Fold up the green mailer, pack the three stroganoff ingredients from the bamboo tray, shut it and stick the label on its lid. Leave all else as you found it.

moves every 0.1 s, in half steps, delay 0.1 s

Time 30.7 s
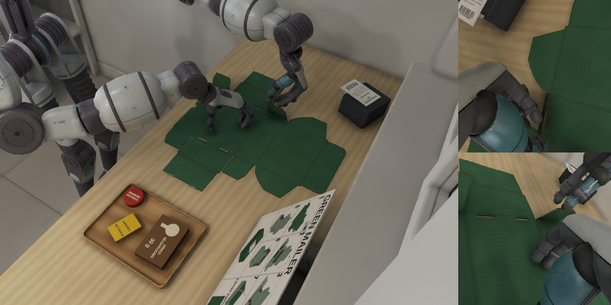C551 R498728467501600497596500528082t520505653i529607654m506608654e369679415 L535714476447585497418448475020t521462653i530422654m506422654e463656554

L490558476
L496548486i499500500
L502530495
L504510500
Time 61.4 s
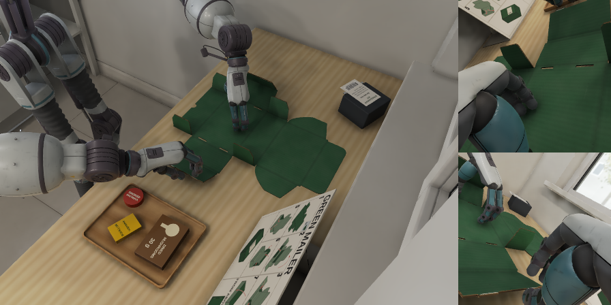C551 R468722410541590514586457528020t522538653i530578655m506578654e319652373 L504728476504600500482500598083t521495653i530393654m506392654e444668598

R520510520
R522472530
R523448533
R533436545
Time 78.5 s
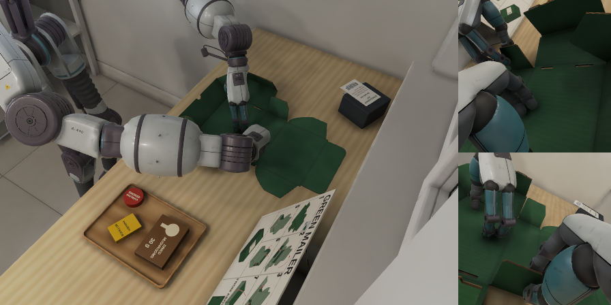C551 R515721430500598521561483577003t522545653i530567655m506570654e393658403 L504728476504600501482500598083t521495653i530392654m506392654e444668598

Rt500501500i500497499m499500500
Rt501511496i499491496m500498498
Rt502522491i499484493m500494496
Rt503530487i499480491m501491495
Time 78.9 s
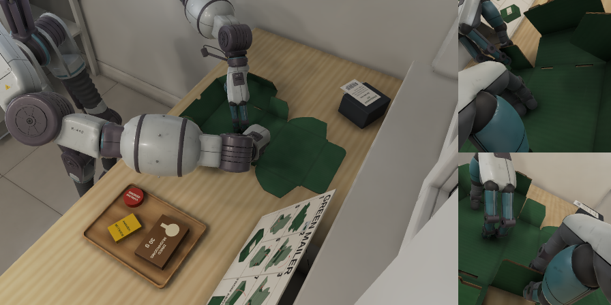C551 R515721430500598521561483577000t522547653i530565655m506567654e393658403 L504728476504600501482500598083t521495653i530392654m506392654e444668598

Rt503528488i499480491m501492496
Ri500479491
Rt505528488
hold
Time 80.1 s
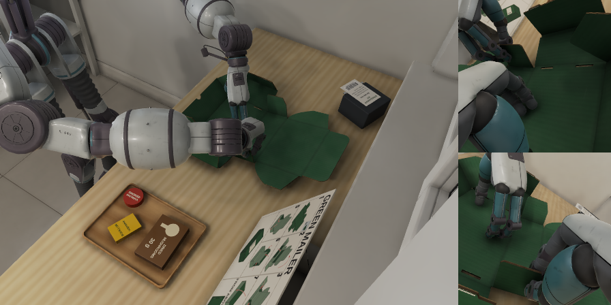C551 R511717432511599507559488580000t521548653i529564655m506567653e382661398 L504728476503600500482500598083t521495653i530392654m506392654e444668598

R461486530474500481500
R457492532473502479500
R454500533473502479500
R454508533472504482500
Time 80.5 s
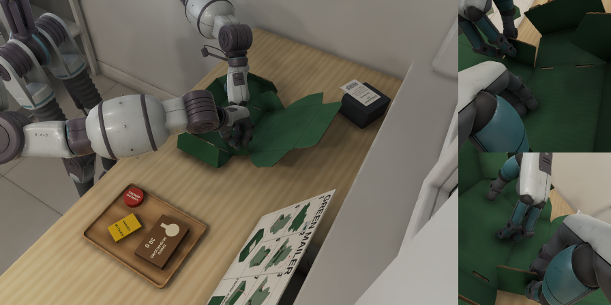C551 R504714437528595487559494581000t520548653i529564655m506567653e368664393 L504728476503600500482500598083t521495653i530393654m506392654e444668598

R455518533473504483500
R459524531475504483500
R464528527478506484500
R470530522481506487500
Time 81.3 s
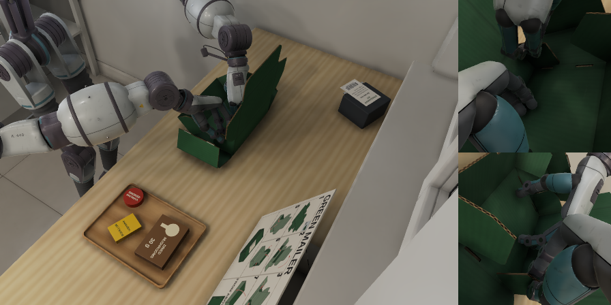C551 R493717445546580462562501578000t519548652i529564655m506567653e352674398 L504728476504600501482500598083t521495653i530392654m506392654e444668598

R503542497
R504546494t506528488m501492496
R507544490
R507544490
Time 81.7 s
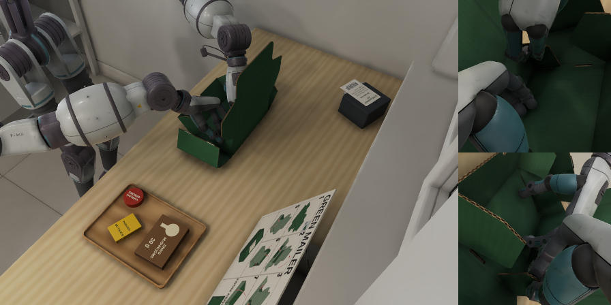C551 R492719446546580462563501578000t517548652i529564655m506566653e351675399 L504728476504600501482500598082t520494653i529391654m506392654e444668598

hold
hold
L500514504
L499480507500498500500t501499501i501500501m500499501
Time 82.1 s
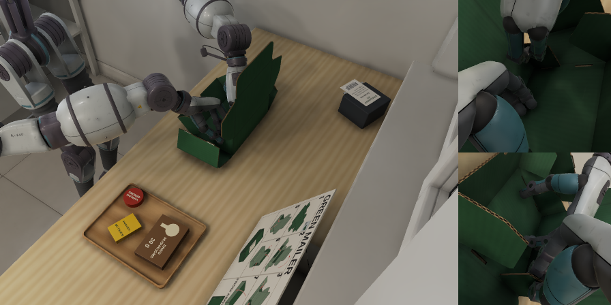C551 R492719446546580462563501578000t516548652i529564655m507566652e351675399 L503728477504600501482500598082t519492653i529390654m506391654e444668599

L495446518497486497500t502502500i501500500m500499500
L488418532492470491500i500499500m500498500
L471436548491456489500
L460462557490446487500i500499500
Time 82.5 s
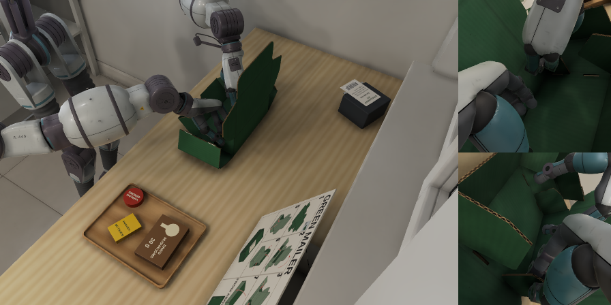C551 R493720445545581462563501578000t515547652i529563655m507566652e351675399 L501714482509600497464506593084t521494653i530390654m506390654e438668609

L459474562487442486500e381548552
L459476562486440484500
L461478561486438484500
L465478559488438483500
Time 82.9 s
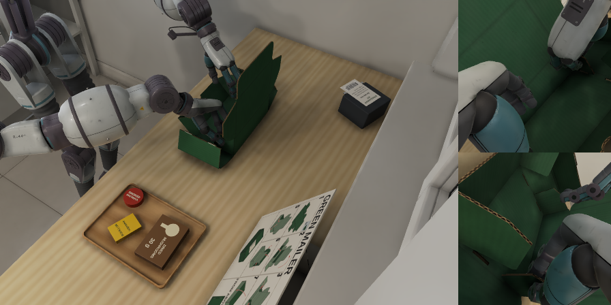C551 R493720445545581462563501578000t516547652i529563655m507566652e351675399 L493706495522597493431521569084t521494653i530390654m506390654e412678617

L471488554489438485500
L478496549489438485500
L483504545489438485500
L488508542491438484500e370544417
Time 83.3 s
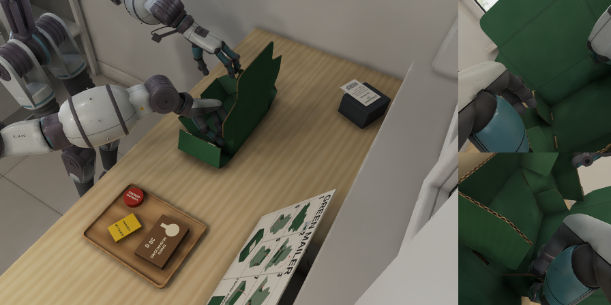C551 R493720445545581462563501578000t515547652i529563655m507566652e351675399 L489702505535594495412535532084t521494653i530389654m506389654e384690608

L495514537490438482500e380536406
L498518536488438483500e401528404
L499522533489438485500e445518430
L503520531489438485500e500510461
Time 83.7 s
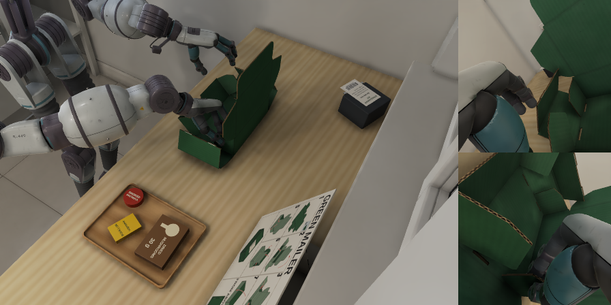C551 R493720445545581462563501578000t515547652i529563655m507566652e351675399 L489704513545589504412546489085t521494653i530389654m506389654e365695592

L507524530489438485500e538504481
L507534525490442487500e551504486
L507544512494462492500e538502488
L506552499
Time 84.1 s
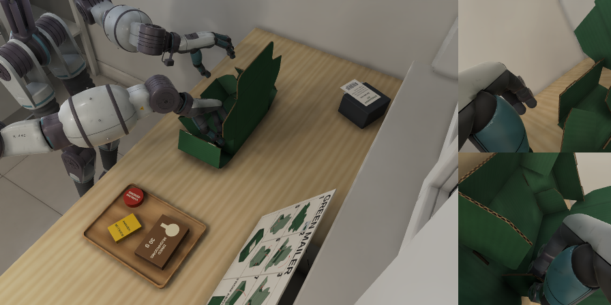C551 R493720445545581462563501578000t515547652i529563655m507566652e351675399 L490709519551585514427551455085t521494653i530389654m506389654e373696589

L504538494
hold
hold
hold
hold
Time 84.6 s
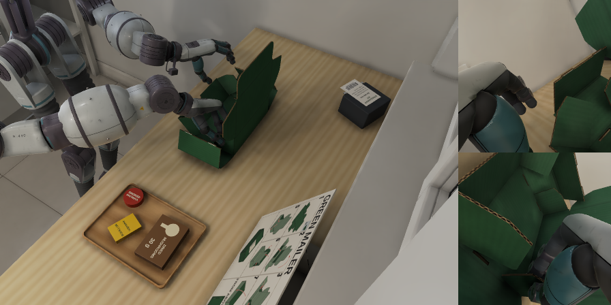C551 R493720445545581462563501578000t515547652i529563655m507566652e351675399 L490713518550585516427551454085t521494653i530389654m506389654e373696588

hold
L502502499
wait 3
L519502489499500503500
L537500479498504505500
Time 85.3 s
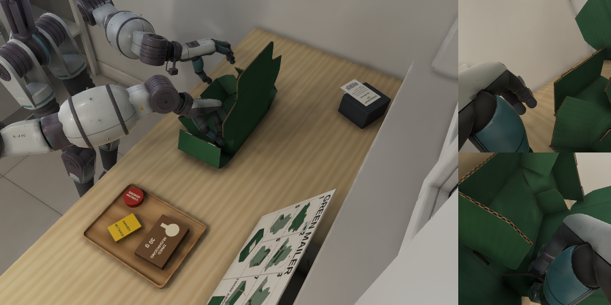C551 R493720445545581462563501578000t515547652i529563655m507566652e351675399 L491713518550585515427551454085t521494653i530389654m506389654e374696587

L544496476495508509500
L541494478492512512500e539498498
L541494478490512513500
L545496478494510511500
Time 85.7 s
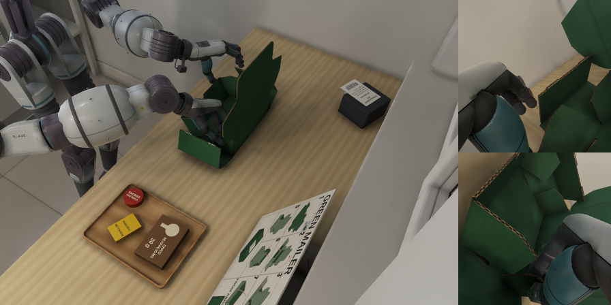C551 R493720445545581462563501578000t515547652i529563655m507566652e351675399 L499712513544589508421543457085t520495653i530389654m506389654e382696585

L545500474
L544502470499504503500
L535508471501528506500t503500501e540490526
L529506472502556510500e554476583
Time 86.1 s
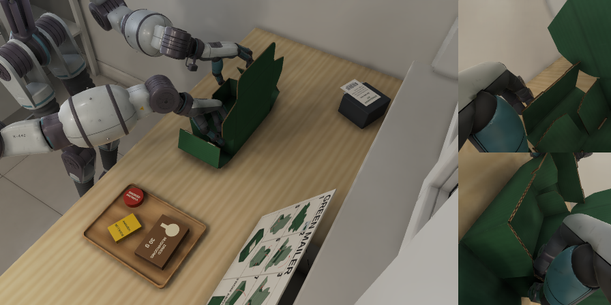C551 R493720445545581462563501578000t515547652i529564655m507566652e351675399 L507712507541591504415539465086t518495653i530389654m506389654e390696583

L517504473510568509500t505499501e563466608
L509502470518568505500t506498500e569458598
R499526494 L504504465527562506500t504499500i500502500e577456576
L504506465528552509500t502496500i500505500m500502500e580458548
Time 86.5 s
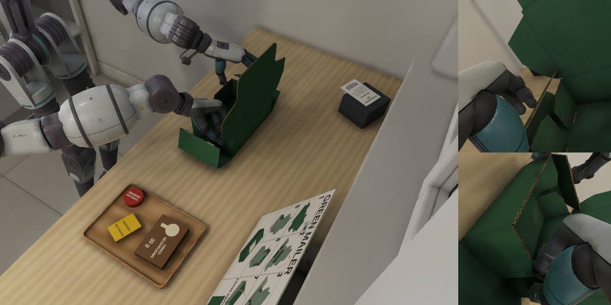C551 R493720445545580462563501578000t515547652i529564655m507565652e351675399 L509712501535594499407535513087t520497653i529389654m506389654e404688602

L505508476523532514500t502492501i500507501m500503500
L505508487516514517500t502493501i501504501m500502500
L503508492511504526500i502505501m500502500
L506506493512502536500t501496500i502504500m500501500
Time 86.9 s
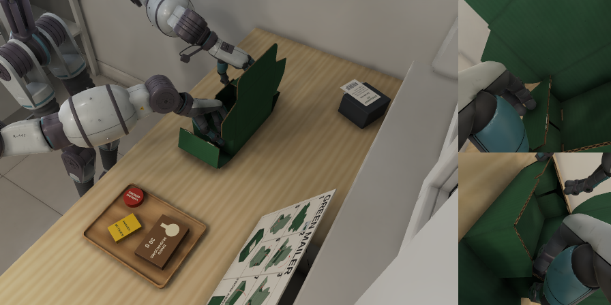C551 R493720445545580462563501578000t515547652i529564655m507565652e351675399 L509711499527596506407524529084t521495653i527390654m506392654e415683603

L508506494515502544500t501498500i503504500
L508510494516502547500t501499500
L508518494515502544500m500499500
L505526496512502538500i503501501m500497500
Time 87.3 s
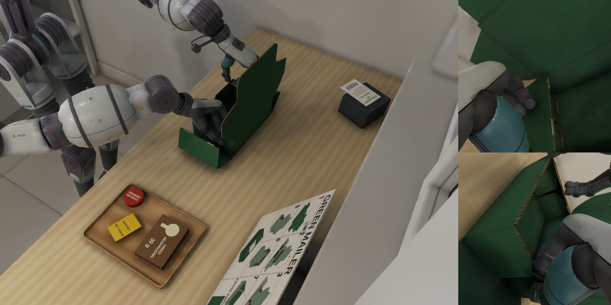C551 R493720445545580462563501578000t515547652i529564655m507565652e351675399 L511708499503599513405499530082t521494653i526391653m506392654e426680595

L499532498509502526500t500501500i503499501
L497536499508502518500i503498502
hold
Li504499502
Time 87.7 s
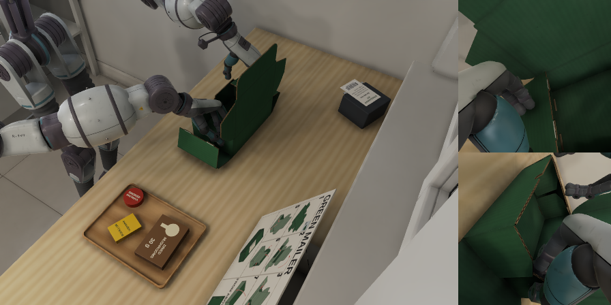C551 R493720445545580462563501578000t515547652i529564655m507565652e351675399 L511707498498599515405494530085t521495653i525390654m506390654e429680593

R507506497501500502500 L498538501i505499501
Li506499501
Li507499501
hold
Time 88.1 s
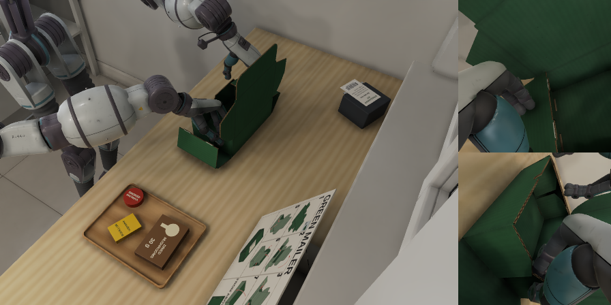C551 R493720445545581462563501577000t516547652i529564655m507565652e351675399 L511707498498599515405494530085t521495653i526390654m506390654e429680593

R506504499500500500500 Li508498501
Li508498501
R504506500 Li509498501
Li509498501
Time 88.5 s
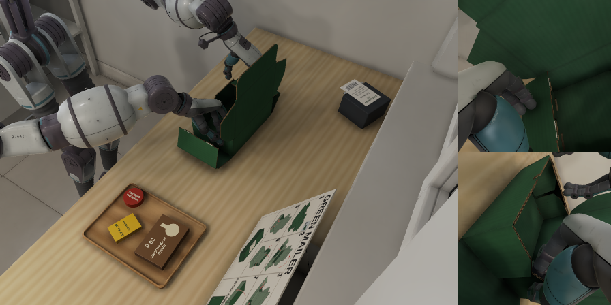C551 R493720445546580462564500577000t516547652i529564655m507565652e350675399 L511707499498599515405494530085t521495653i528391655m506390654e429680593

R504504498500500500500
Li508497501
hold
Li508496501
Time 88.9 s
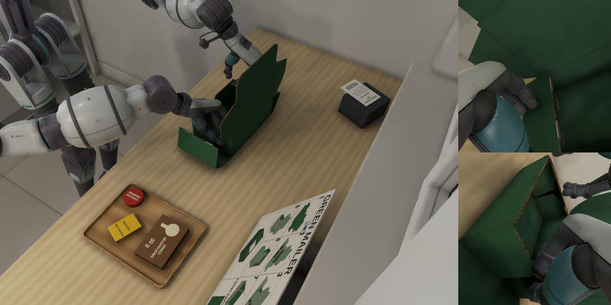C551 R493720445546580462564499577000t516547652i529564655m507565652e350675400 L511707499498599515405494529084t521495653i530391655m506390654e429680593

hold
Rt504516495i500489496m500496499
Rt500502500i500499500m500499500 Li507495500
Rt500499500i500501500m500501500
hold
Rt500500499i500501499m500501499
Rt500500499m500501499 Li507495499
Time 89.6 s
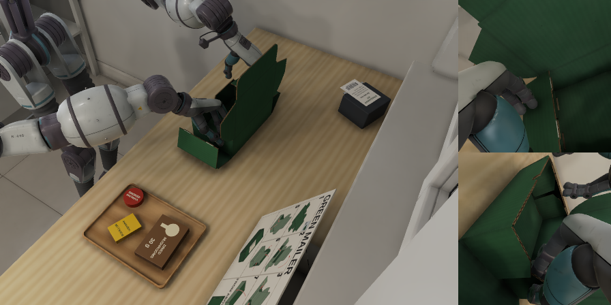C551 R493720445546580462564500577002t516544653i530565655m507567653e350675400 L511707499498599515405494529085t521495653i530391655m506390654e429680593

Rt500497500i499504500m500505500 Li507494499
Rt503492500i500513499m500510501
Rt504493501i500511500m499509502
Rt504496501
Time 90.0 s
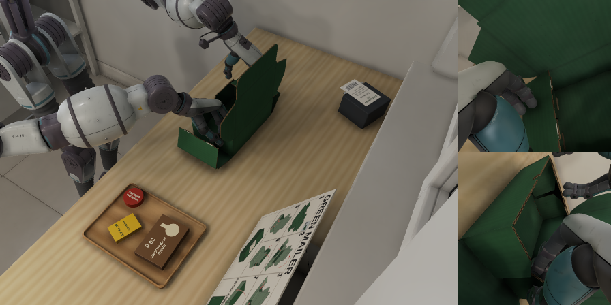C551 R493720445546580462564500577014t518539652i529573654m507574653e350675400 L511707499498599515405494529085t521495653i530390654m506390654e429680593

Rt502501501 Li507495501
hold
Rt501501500
hold
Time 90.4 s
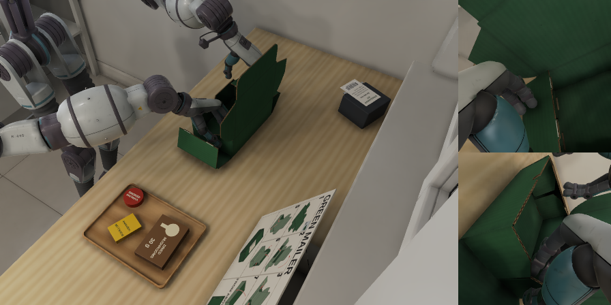C551 R493720445546580462564500577018t521538653i529577654m506577654e350675400 L511707499498599515405494529085t521495653i530390654m506390654e429680593

Li506494501
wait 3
R505504498501500502500
R505504498499498507500 Li507493500
R505502498
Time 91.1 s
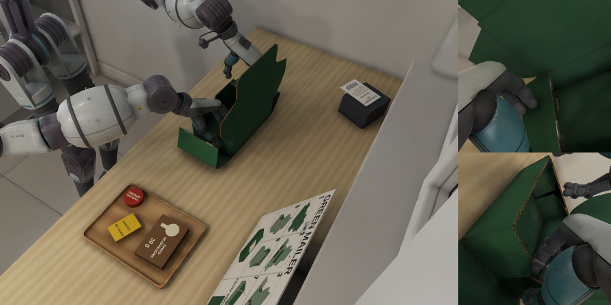C551 R493720445545581462563501577019t521538653i529577654m506577654e351675399 L511707499498599515405494529085t521495653i530390655m506390654e429680593

R505502498
hold
Li507493499
R504502498t500499500i500501500m500502500
R495478509t500495500i500505500m500505500
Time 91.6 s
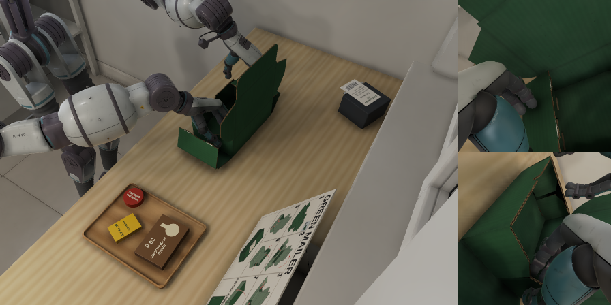C551 R493719445544581462563502578019t521538653i529578654m506577654e352674399 L511707499498599515405494529085t521495653i530389654m506390654e429680593

R486446517t500492500i500508500m500509500
R487412515t500490500i500510500m500511500
R495398502503504501500t501500500i501500500m500500501
R495414485515520495500t501500500i501500500m500500501 Li507493501
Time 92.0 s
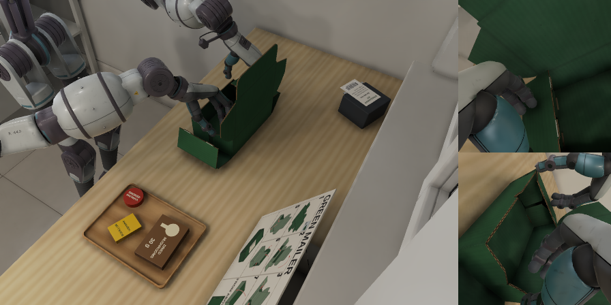C551 R490703448544581462564502577037t521530653i530586654m506587654e352672396 L511707499498599515405494529085t521495653i530389654m506390654e429680593

R488446468529538492500t500497500i500503500m500502500
R478476459536548488500t500492500i500508500m500508500
R476488456537552486500t500489500i500510500m500510500
R478500455537552486500t500489500i500510500m500511500
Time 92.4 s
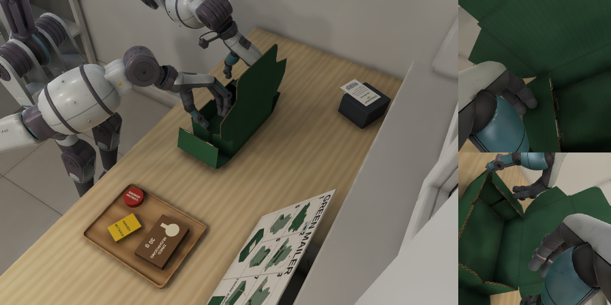C551 R485694441540586469583480552047t521525653i530592655m506592655e341679402 L511707499498599515405494529085t521495653i530389655m506390654e429680593

R481508456537552486500
R479518457537552486500i500504500
R477530458537554486500m500501500
R477544458535554485500
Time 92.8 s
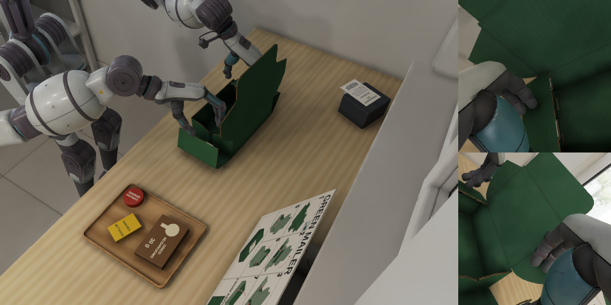C551 R480696433539590479592463511061t521517653i530598655m506599655e328689421 L511707499498599515405494529085t521495653i530390655m506390654e429680593

R477558458535552485500
R474568457536552487500e455534637
R474572457536552487500e463520604 Li507493499
R479574461534550487500e468510571
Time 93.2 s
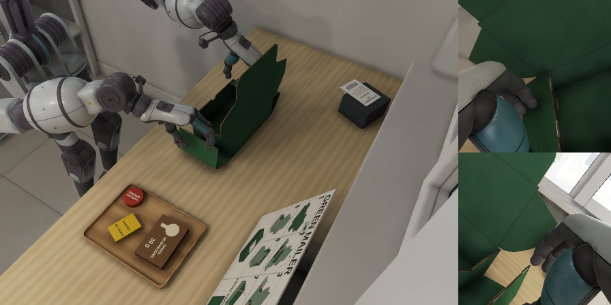C551 R474707425542590489584457467062t521517653i530599655m506599655e318696445 L511707499498599515405494529085t521495653i530389655m506390654e429680593

R484578468528544490500e477506552
R494574487517528495500e486502528 Li507493500
R503566503e491500500
R507542506500502500500e496498491
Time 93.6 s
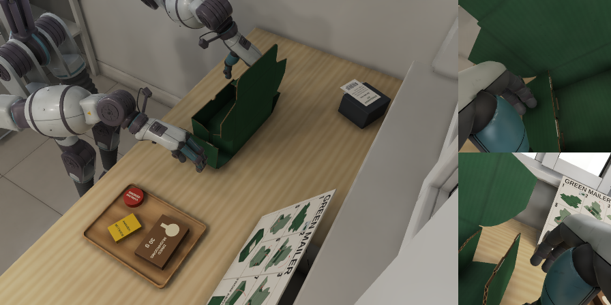C551 R472720422545589492572459445062t521517653i530599655m506599655e315696450 L511707499498599515405494529085t521495653i530389654m506390654e429680593

R505522502500500500500e498500496
hold
hold
R511514521509524511500e533508536 Li507493501
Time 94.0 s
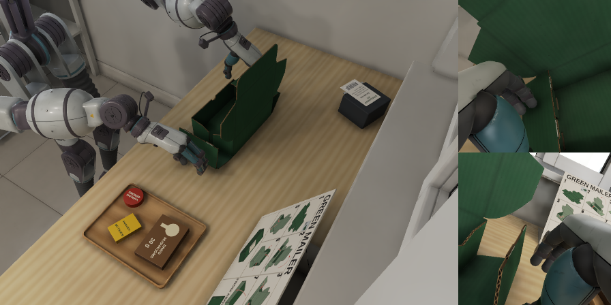C551 R472722423545589492572458445062t521517653i530599655m506599655e315696450 L511707499498599515405494529085t521495653i530389654m506390654e429680593

R517520538516544517500e563512560
R518514536513536514500e554510548
Re522504515
R506506508495502498500t507498500e496498486 Li505496500
